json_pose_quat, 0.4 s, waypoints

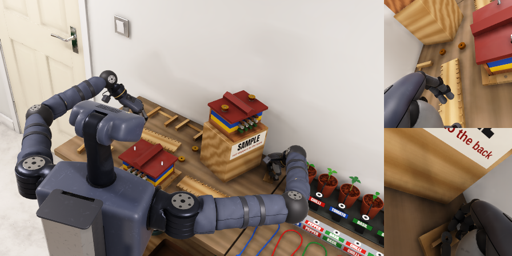R 604 -464 11, 0 0 -100, 88 47 0, 11, tips 17 28 106, 18 65 107, 7 44 74, -10 40 66, -21 39 60. L 627 140 93, 0 0 -100, -14 99 0, 40, tips 15 -20 124, 24 -74 125, 6 -75 125, -10 -40 66, -22 -39 59. Base. Camera -672 -394 1153, 78 17 -61, 26 -96 7
{"right": {"position": [0.604, -0.464, 0.011], "rotation": [0.003, 0.512, 0.859, -0.001], "gripper": 0.011, "thumb": [0.017, 0.028, 0.106], "index": [0.018, 0.065, 0.107], "middle": [0.007, 0.044, 0.074], "ring": [-0.010, 0.040, 0.066], "little": [-0.021, 0.039, 0.060]}, "left": {"position": [0.627, 0.140, 0.093], "rotation": [0.000, 0.072, -0.997, -0.001], "gripper": 0.040, "thumb": [0.015, -0.020, 0.124], "index": [0.024, -0.074, 0.125], "middle": [0.006, -0.075, 0.125], "ring": [-0.010, -0.040, 0.066], "little": [-0.022, -0.039, 0.059]}, "base": [0.000, 0.000, 0.000]}

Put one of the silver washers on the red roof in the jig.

{"right": {"gripper": 0.006, "thumb": [0.017, 0.030, 0.106], "index": [0.018, 0.062, 0.108], "middle": [0.007, 0.044, 0.075], "little": [-0.021, 0.039, 0.059]}, "left": {"thumb": [0.015, -0.019, 0.124], "index": [0.024, -0.073, 0.125], "middle": [0.007, -0.075, 0.125], "little": [-0.021, -0.039, 0.059]}}
